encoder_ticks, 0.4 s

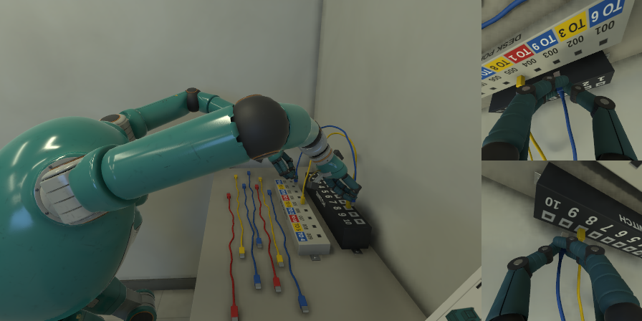R joints 137 58 -108 87 76 -57 -36, 720 -179 137, 61 -8 -79, -13 97 -20, 0, tips 0 -10 144, 12 -5 142, -12 12 147. L joints 128 58 -98 93 -103 47 119, 682 77 103, 56 -25 -79, 63 75 21, 0, tips 0 10 144, 12 2 142, -12 -14 147. Torso joints 354. Base. Camera 226 -723 479, 29 90 -33, 95 -31 -1
3605,2713,816,3036,2916,1401,1643,0,0,-10,144,12,-5,142,-12,12,147,3504,2712,936,3111,872,2581,3403,0,0,10,144,12,2,142,-12,-14,147,354,0,0,2048

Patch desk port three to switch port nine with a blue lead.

3588,2703,813,3015,2907,1420,1643,0,0,0,140,12,-6,141,-12,-7,138,3493,2699,934,3094,862,2573,3409,0,0,0,140,12,3,141,-12,5,138,354,0,0,2048
